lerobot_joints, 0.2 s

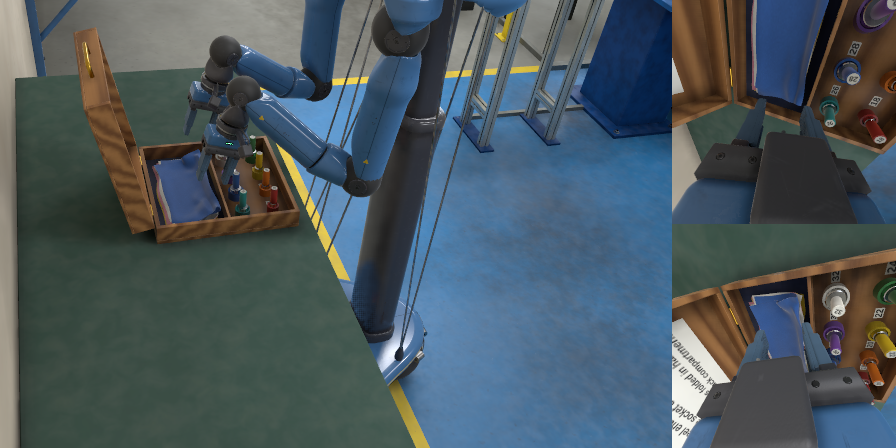R joints -17 -7 133 -6 -110 107, 402 -138 130, 29 -1 -96, -96 5 -29, 50. L joints -31 -1 126 -9 -110 -65, 411 52 130, 29 -1 -96, -95 4 -29, 50. Torso joints 740. Base. Camera 734 1398 1162, -34 -69 -64, -93 35 11
{"right_j1.pos": -17.4, "right_j2.pos": -7.4, "right_j3.pos": 133.0, "right_j4.pos": -6.1, "right_j5.pos": -109.6, "right_j6.pos": 107.3, "right_grip.pos": 53, "left_j1.pos": -31.4, "left_j2.pos": -1.2, "left_j3.pos": 126.5, "left_j4.pos": -8.9, "left_j5.pos": -110.0, "left_j6.pos": -65.2, "left_grip.pos": 53, "t1.pos": 739.7, "forward.pos": 0.0, "left.pos": 0.0, "turn_left.pos": 0.0}

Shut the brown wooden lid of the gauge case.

{"right_j1.pos": -17.2, "right_j2.pos": -7.3, "right_j3.pos": 132.9, "right_j4.pos": -6.0, "right_j5.pos": -109.6, "right_j6.pos": 107.1, "right_grip.pos": 53, "left_j1.pos": -31.4, "left_j2.pos": -1.2, "left_j3.pos": 126.5, "left_j4.pos": -9.0, "left_j5.pos": -110.0, "left_j6.pos": -65.1, "left_grip.pos": 53, "t1.pos": 739.7, "forward.pos": -0.5, "left.pos": 0.0, "turn_left.pos": 0.0}
